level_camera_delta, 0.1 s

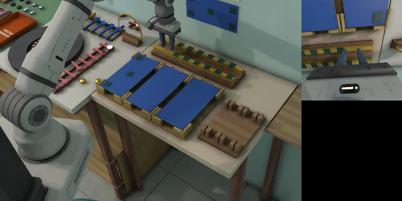R -30 897 1198, -1 100 0, -77 0 64, 34. Base. Camera 962, -8 71 70, 99 11 0

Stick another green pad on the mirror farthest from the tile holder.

R537500526500500499500
